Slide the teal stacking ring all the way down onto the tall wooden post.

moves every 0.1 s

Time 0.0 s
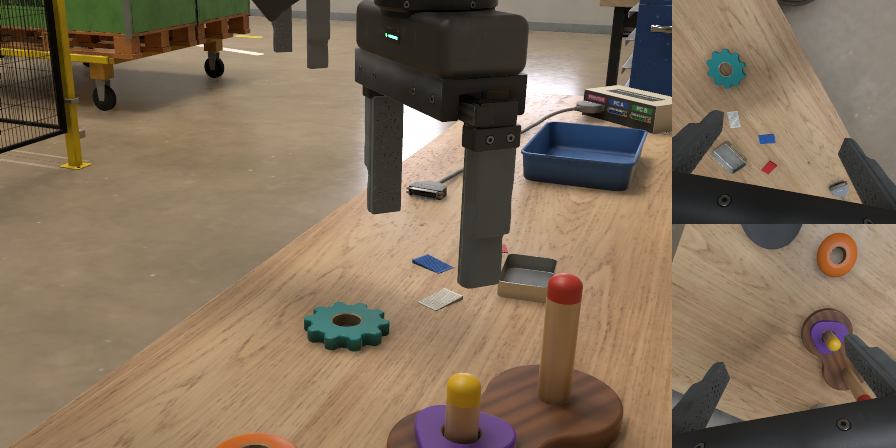C520 R513542360500600500464500593110e479434323 L489534474500600500464500593110e438457505

hold
hold
R501499497500499500500
R502497494500497499500
R503494489500495498500
R503492485500494497500
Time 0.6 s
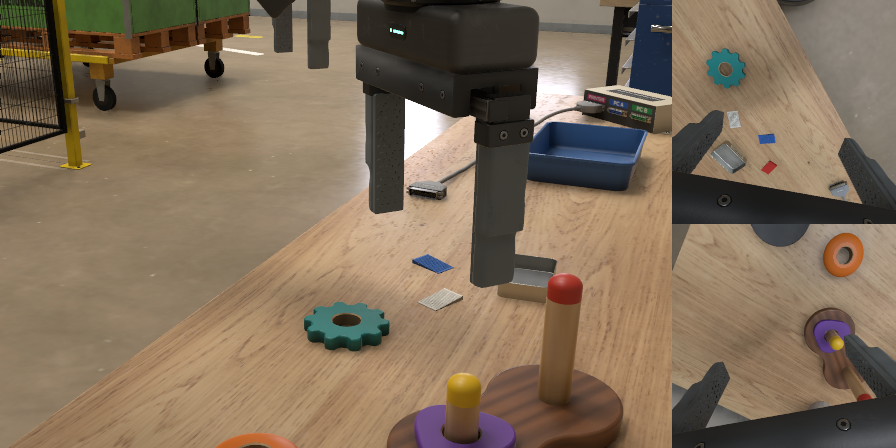C520 R514541357502600500459501591110e478434321 L489534474500600500464500593110e438457505

R504490480500492496500
R504489477500490496500e488497476
R504489473500487495500e486498472
R503488470500485495500e483499470
R502488467499484494500e481499469
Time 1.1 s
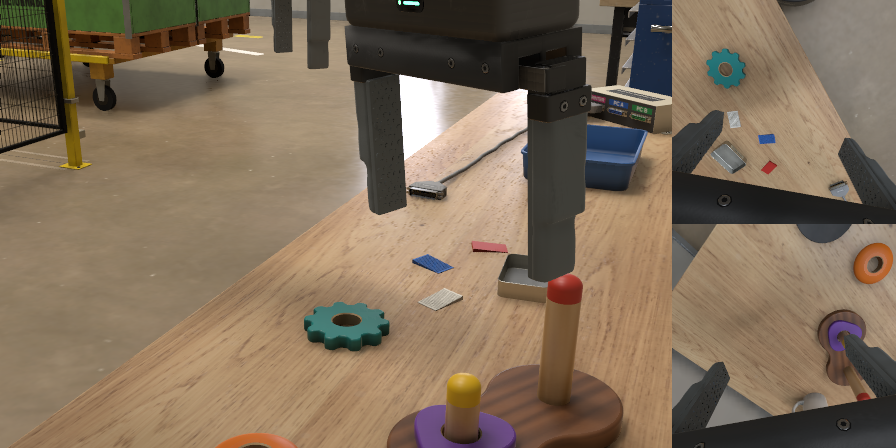C520 R516535345509600502442504581110e471432309 L489534474500600500464500593110e438457505

R500489466499483494500e479501466
R498490466498481494500e478503465
R496493465498479494500e476506464
R495495466498476493500e474510462
R492498468498474493500e473514462
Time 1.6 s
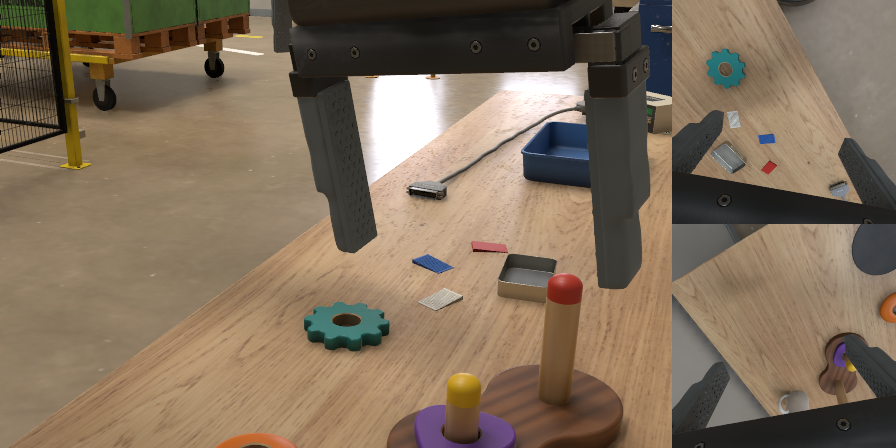C520 R515531328520598505418514555110e460434291 L489534474500600500464500593110e438457505

R491501472497473493500e474519463
R489505475496471493500e475524465
R489508480496470493500e476528467
R488511486496469493500e478531470
R489514492495467492500e481537472
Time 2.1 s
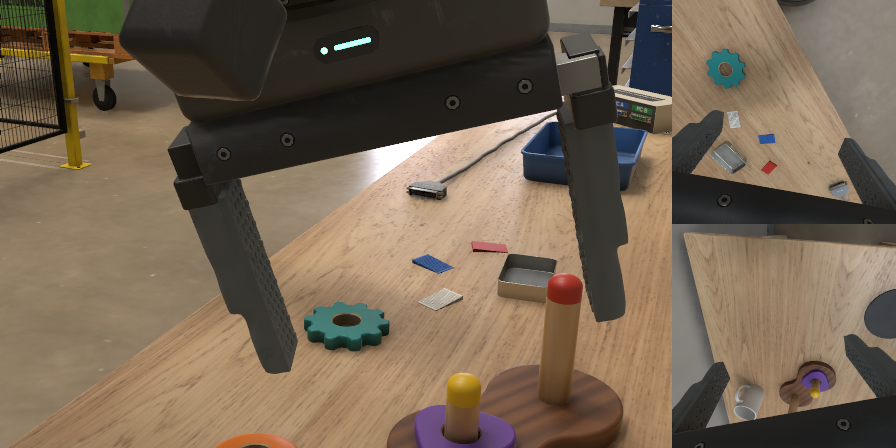C520 R509535317528595512404527507110e447447273 L489534474500600500464500593110e438457505

R490516498495465492500e484538476
R491517503494463491500e486541479
R492517509494463490500e490541484
R493517516494462489500e493544487
R495516522493462488500e498543492
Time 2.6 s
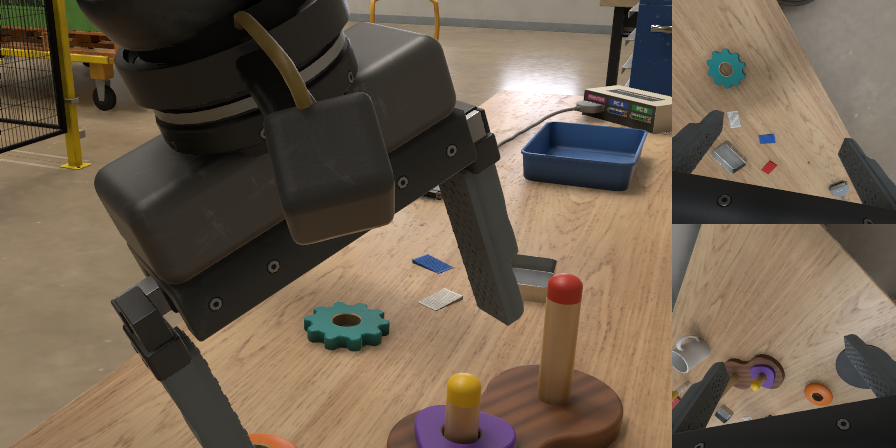C520 R506543321533592522425540447110e441467263 L489534474500600500464500593110e438456505

R497515527493461487500e502544496
R498513530493461486500e506542500
R499510534493462485500e508541503
R499508536492463484500e511539507
R501504539492463483500e514534510
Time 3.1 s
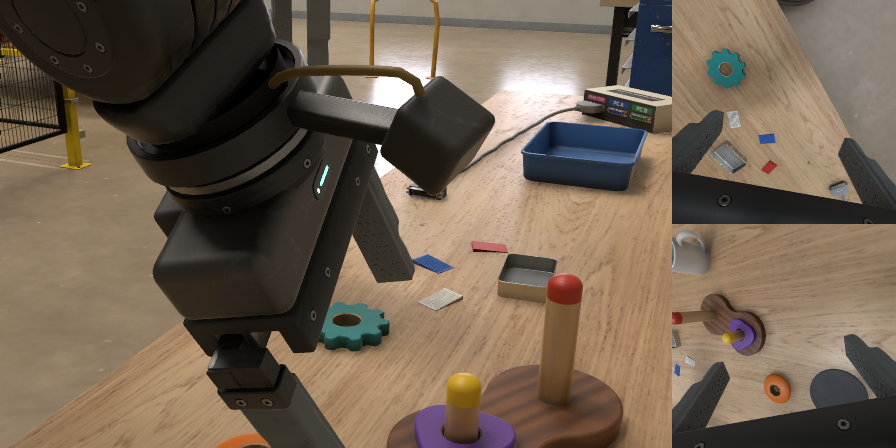C520 R505549337537586534484542411110e443488264 L489533474500600500464500593110e438457505

R501503539492464484500e516530512
R501500539492466483500e517529515
R501498537492469483500e517525515
R500496536493471484500e517522516
R501495534493473485500e517518515
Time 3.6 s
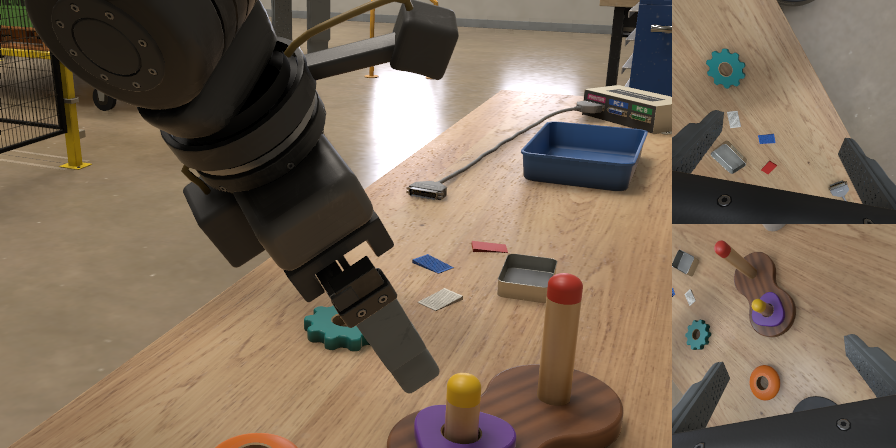C520 R505548356539581544544525414110e452501271 L489534474500600500464500593110e438457505

R500494531494476485500e515514515
R500494527494479486500e513512513
R500494523495482488500e512509513
R500494520496485490500e511507512
R499496516496488492500e509505509
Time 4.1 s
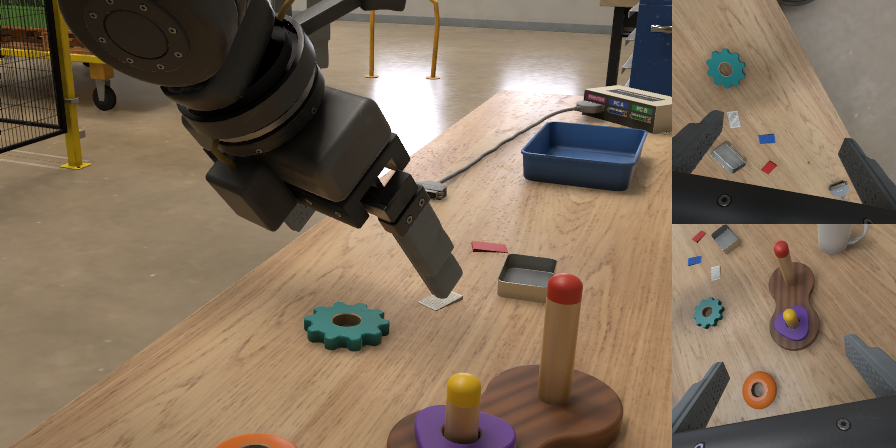C520 R505545368541577550573505432110e458507278 L489534474500600500464500593110e438457505

R499497512497491494500e506504505
R500497508498494496500
hold
hold
R499500500
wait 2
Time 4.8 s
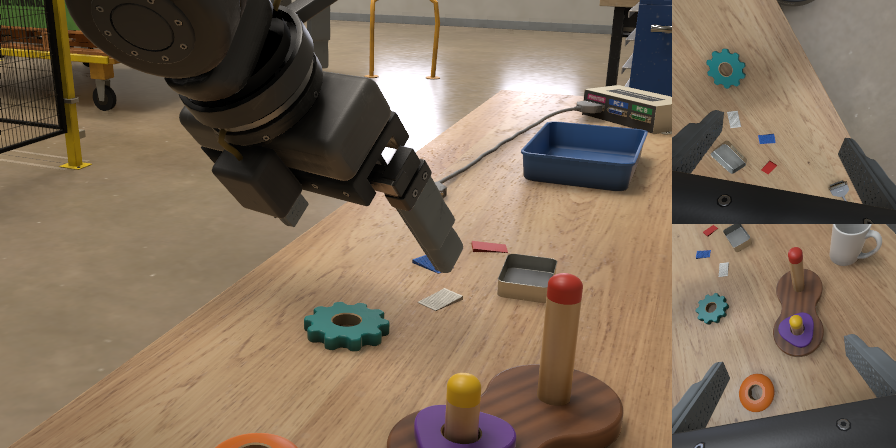C520 R505545370541576551578500437110e461508280 L489534474500600500464500593110e438457505

R500505509500503500500e508503509
R500511520500506500500e517506518
R500517533500509500500e529507534
R500521541499511501500e538505545
R500524547499512501500e542503556
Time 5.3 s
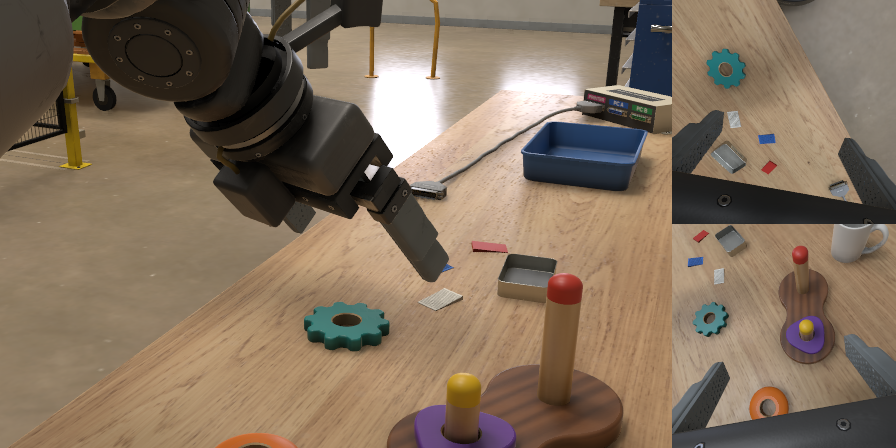C520 R505551381546576546570500429110e471511291 L489534474500600500464500593110e438457505

R499525549499513501500e543498564
R498525548499514501500e541493570
R498525547499514501500e537487575
R499525547499513501500e530482579
R499525547499513501500e524480581
